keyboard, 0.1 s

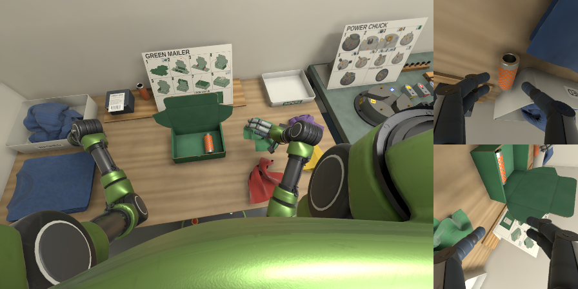R 163 664 385, -73 45 51, -52 -85 1, 70, tips 0 -44 145, 12 43 146, -12 43 147. L -593 750 385, -26 87 43, -89 -3 -46, 53, tips 0 36 145, 12 -35 146, -12 -35 146. Base. Camera 1626, 0 91 42, 100 0 0

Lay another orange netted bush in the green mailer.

L> a2 f11 w6
